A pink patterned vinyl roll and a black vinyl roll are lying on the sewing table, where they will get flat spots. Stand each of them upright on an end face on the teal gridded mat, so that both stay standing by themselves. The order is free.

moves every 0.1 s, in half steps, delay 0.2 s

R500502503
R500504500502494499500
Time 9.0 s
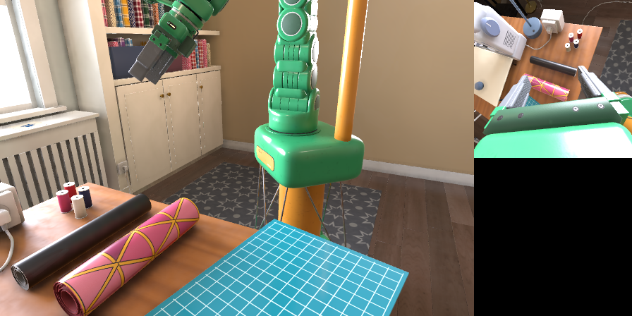C521 R455519413437576486500518598094e526425471

R502504493502486496500
R505508486502478496500
R507514482502472496500
R507522480504466495500
R509528476504464495500
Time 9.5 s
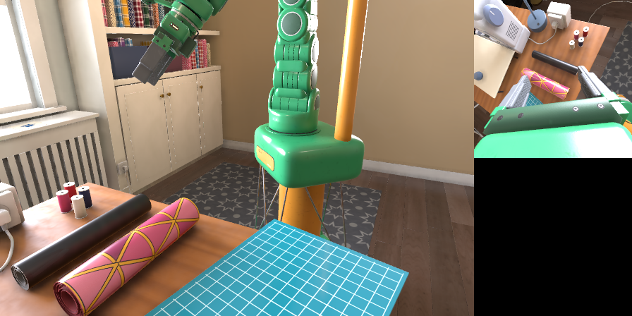C521 R456521410441578478485516598094e521426474

R510536477502464496500
R510542477500462497500
R511546474499462498500
R512552476499462498500
R510560477501462502500
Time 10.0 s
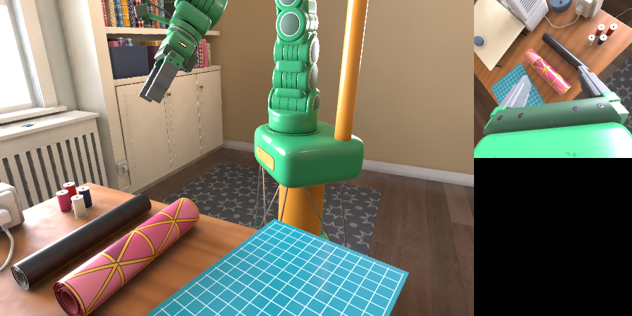C521 R459531403454580462453514587094e511430477

R509566476502462503500
R510566477504466505500
R508562481504470509500
R507562482506472511500e550546390
R505568484507472512500e542560393
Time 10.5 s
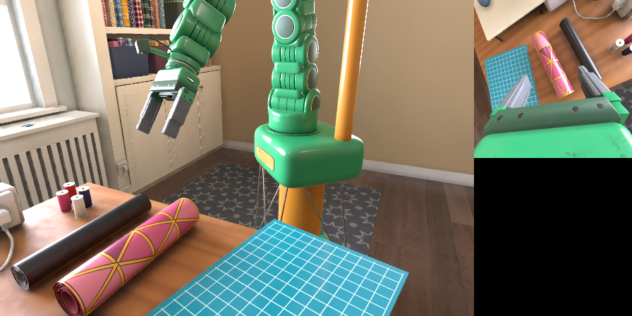C521 R462546397464580452429510570094e508437468

R504574482508472514500e540572397
R503576480507478512500e540580400
R502574483507484510500e542584409
R499560488505490506500
R497548492501494502500
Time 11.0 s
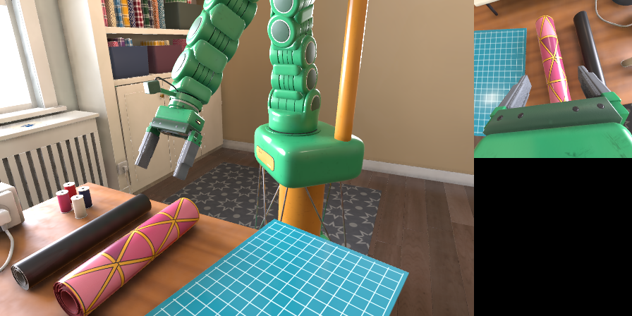C521 R463566391466580450414495550094e522457439

R498530497
R500512500
hold
hold
hold
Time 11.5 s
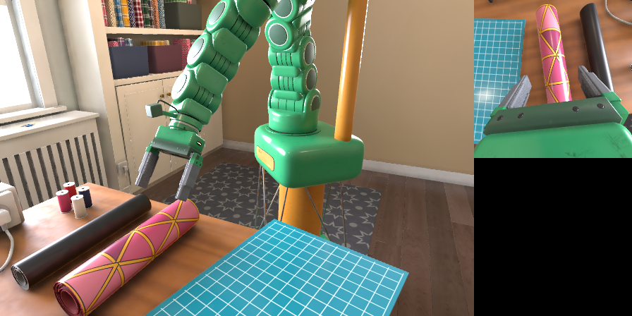C521 R463573389467580450412494548094e525465433

hold
R498502504
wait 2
R490516490
R481530474
R476540465
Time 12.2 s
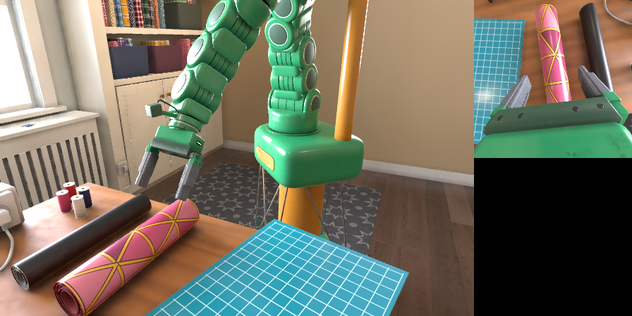C521 R462574388467580450412494548094e524466432

R474548462
R473556460498500501500
R474560462e477562452
R479558468
R484544475
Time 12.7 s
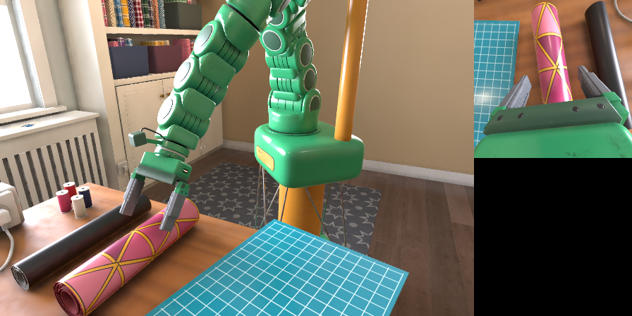C521 R456586379467580450413493548094e518476424

R488534484
R493528490
R495516496
hold
hold
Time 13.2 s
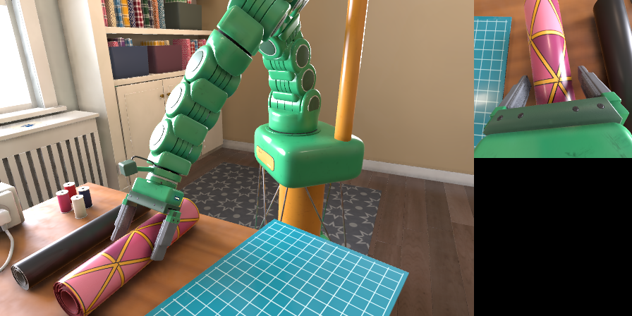C521 R452597374466580450413493548094e513488418

R500500500500500500460
R500500500500500500460
R500502500500500500460
R501502502500500500460
R501502502500500500490
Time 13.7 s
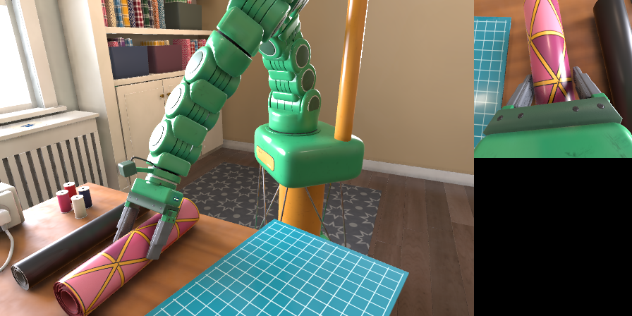C521 R452596373466580450413493548071e513488418

R500502500500500500490
R498500501500500500490
R498490501
R500476500
R501458502
R500446503
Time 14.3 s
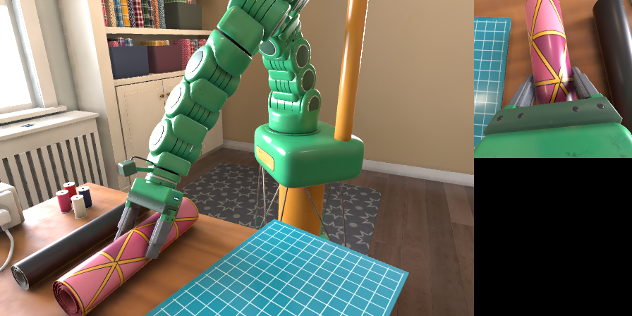C521 R452595373466580450413493548071e513485419

R500452503
R500466503
R498482501
hold
R501500502
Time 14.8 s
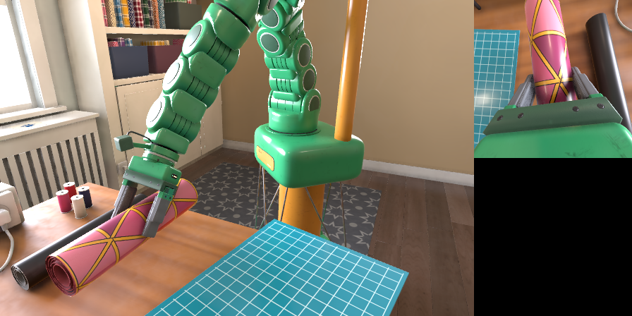C521 R452583374466580450413493548071e512475423

R501500502e494500492
hold
hold
R507490500497504492500
R514478499494508485500
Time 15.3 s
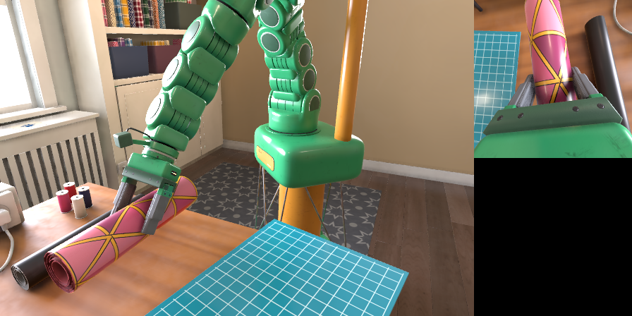C521 R452582373466580450413493548071e511473423

R520474500493510480500
R524472499492512479500e452462529
R528472497492512479500e451468534
R530476497494510479500e446474538
R532480499494510479500e443484540
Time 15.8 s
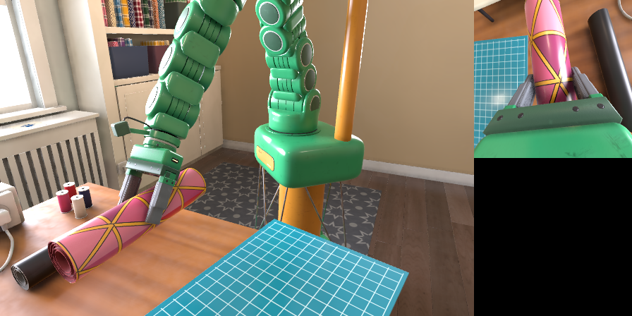C521 R457576373474581448418509556071e499461434

R532480496494510479500
R535480496494512479500
R538478497494512479500
R541476494496512478500
R551476494495514474500e478514527
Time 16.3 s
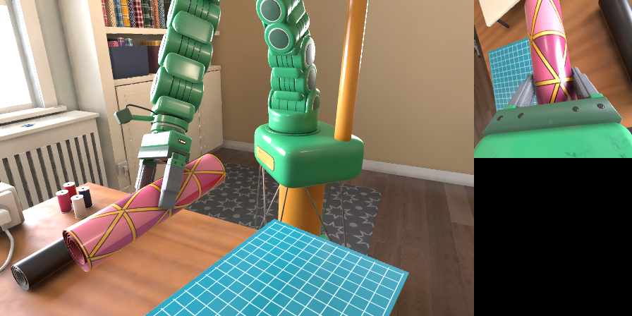C521 R466570372484583446428528563071e486458449

R562474493496516471500e492510513
R567474492496516468500e498510507
R567476492498518467500e498512501
R568476491498518467500e504512495
R568476491498518467500
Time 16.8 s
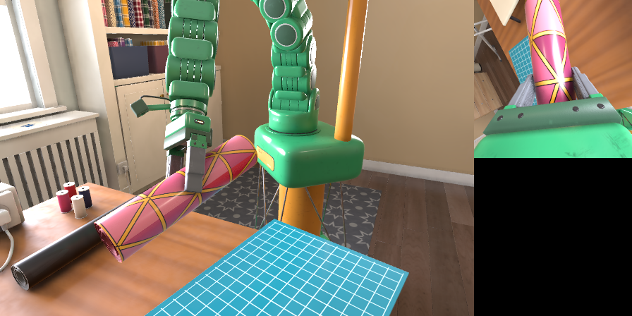C521 R482563370498583444448547572071e482459459

R567480492500518467500
R567484492500518467500
R566484491502518466500
R564486492503518468500
R562490493505518466500
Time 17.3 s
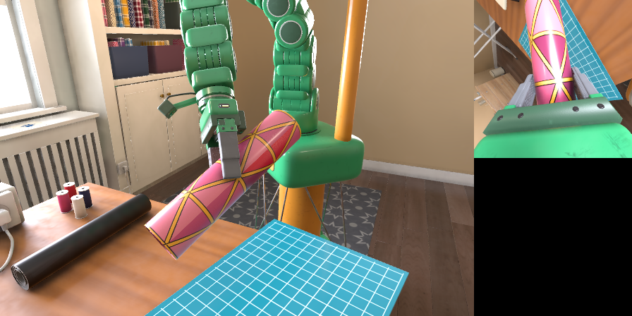C521 R501557367514581444478558578071e483461461

R562492496505516466500
R561492494506516468500
R556492495508516467500
R554494495508516467500
R549496496509516468500
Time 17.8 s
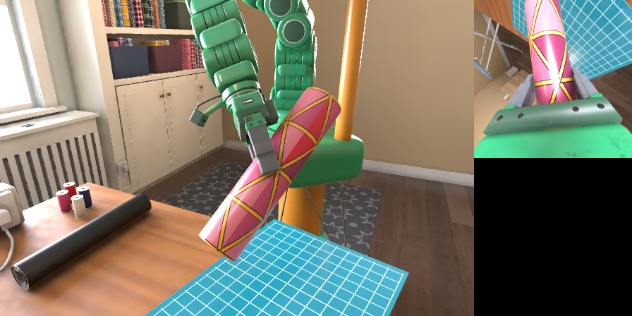C521 R519554365530578445510555583071e483465460

R548500497510514467500e508522461
R543502498510514467500e509518458
R542502499512514469500e509520458
R539504498514514469500e507522460
R537506500516514468500e506522458
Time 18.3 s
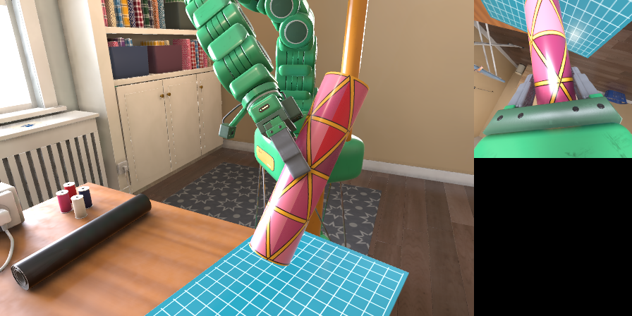C521 R532554363545571447537539584071e483469456

R534508502516514468500e506522455
R531510502514512469500e506522455
R530514500516510471500e507524452
R527522500514508475500e508530451
R520530500511508482500e507532452
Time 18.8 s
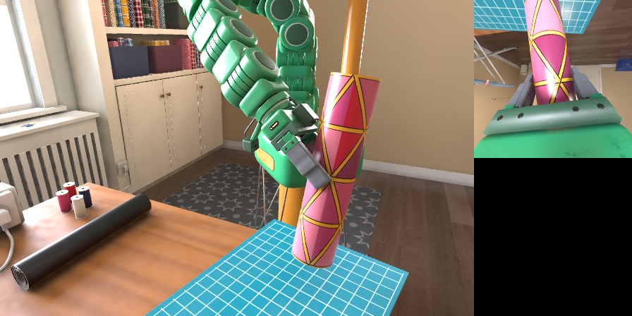C521 R541556363558565450555515582071e482473452

R511536502e508530457
R504532502e508526464
R500518503500500500500e509518468
Re510508473
hold
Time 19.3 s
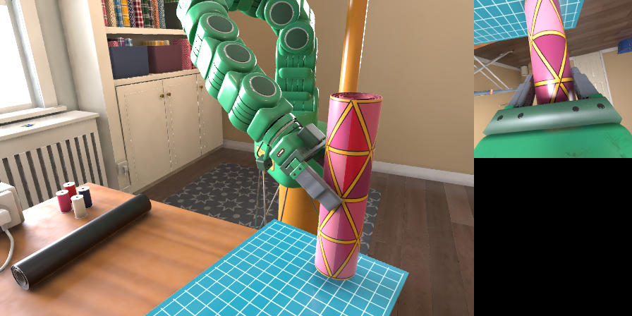C521 R546564362564560452560500580071e482481446

hold
R500502503
R500506503
R500510503
R500512503
R498512504
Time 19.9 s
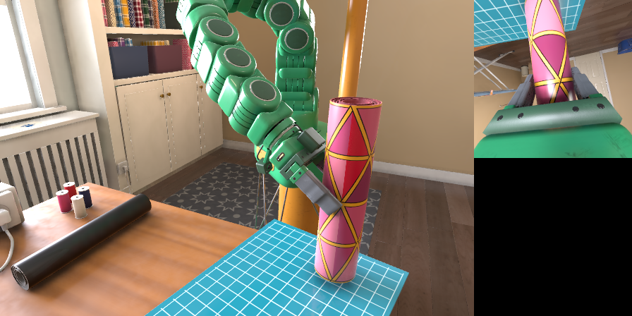C521 R546565362564560452560500580071e481482446

R498512504
R500512503e512508469
R500512503e512506466
R498512501e512508469
R498512501e510512470
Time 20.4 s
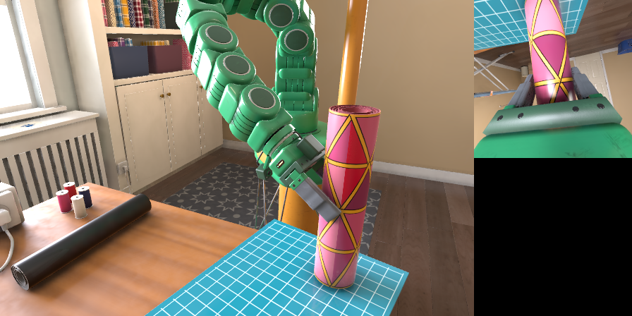C521 R546568362564560452560500580071e481484445

R500500503
hold
hold
hold
hold
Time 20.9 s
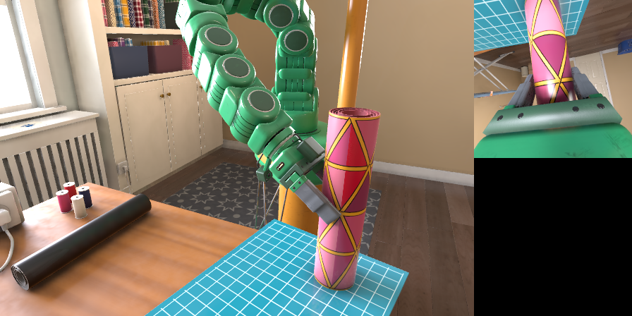C521 R546569362564561452560500580071e481484445

hold
R498500501500500500523
hold
hold
hold
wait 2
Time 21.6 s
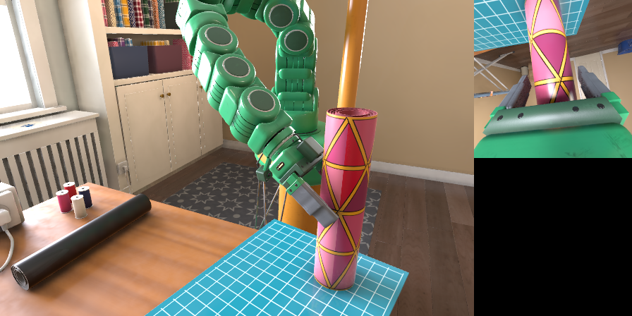C521 R546569362564561452560500580094e481484445

hold
hold
hold
hold
hold
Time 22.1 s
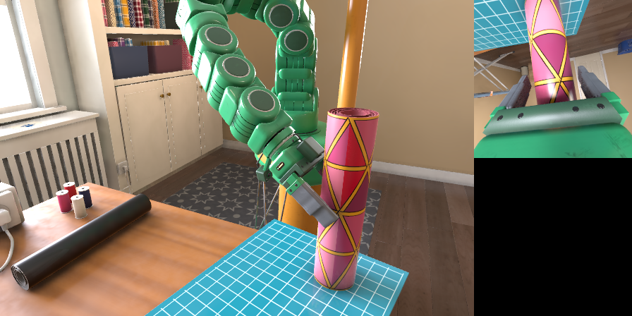C521 R546569362564561452560500580094e481484445

hold
hold
hold
hold
hold
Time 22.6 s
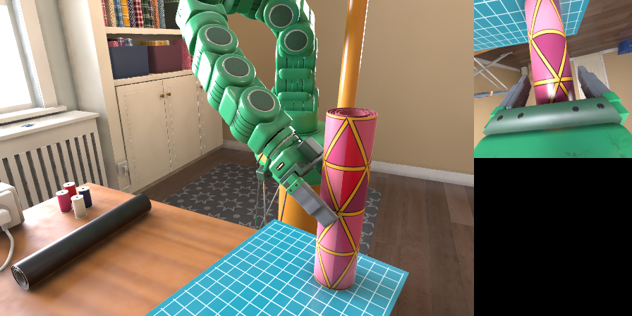C521 R546569362564561452560500580094e481484445

hold
hold
hold
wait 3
R482486516
R466472528498500501500
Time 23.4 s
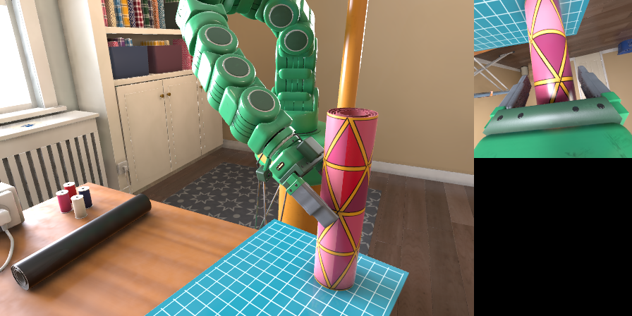C521 R546569362564561452560500580094e481484445

R451464534495496506500
R442462536491494514500
R444468532487492522500
R451478524484490529500
R457486520484488532500
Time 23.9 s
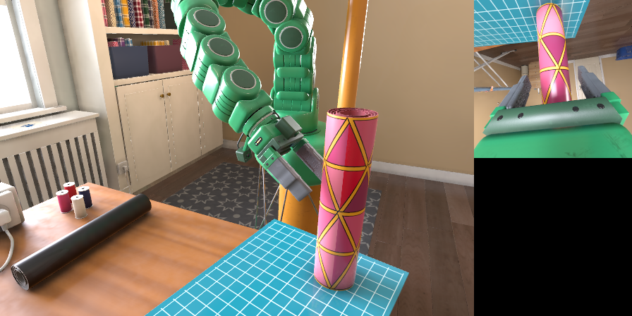C521 R534559371559564450556512582094e477474457

R462490519486488531500
R463492520486486531500
R462492519486486531500
R459494518487488530500
R454496519488488531500
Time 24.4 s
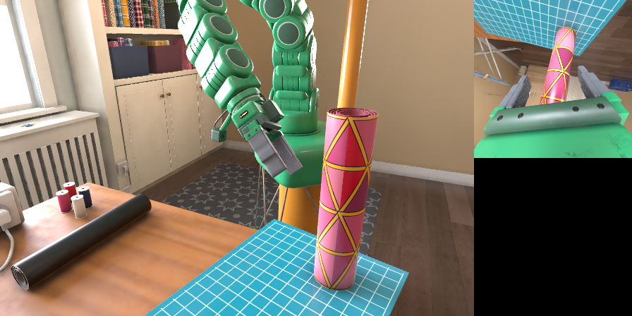C521 R523556375545572447539538584094e479464465

R453498520490486533500
R453498520491484532500
R450500520491484532500
R448500521492486533500
R448500521494486532500
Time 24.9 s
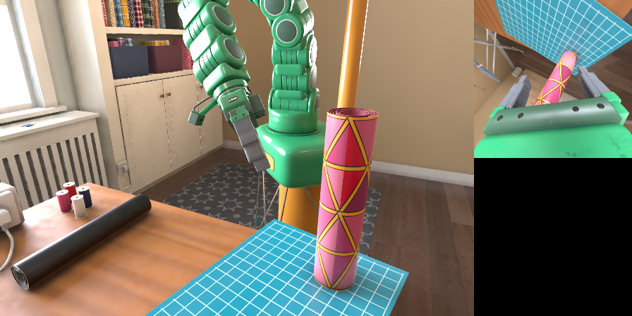C521 R510555380530577444512555583094e481458471

R447502522496486531500
R445506524497484532500
R444508525497484532500
R441508524498484531500
R438508524500484533500
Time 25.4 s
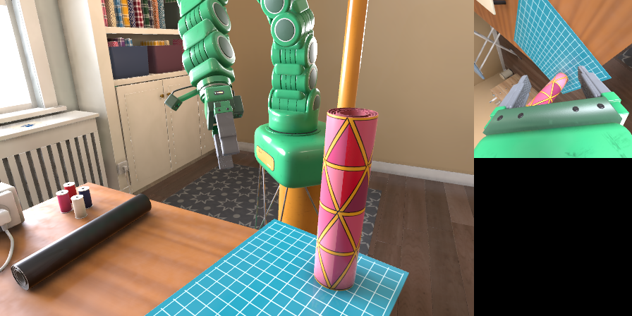C521 R495555385514581443483558579094e483453475

R438510524500484533500
R438510524500484533500
R436512525502484533500
R436514525504484532500
R435514524504484532500
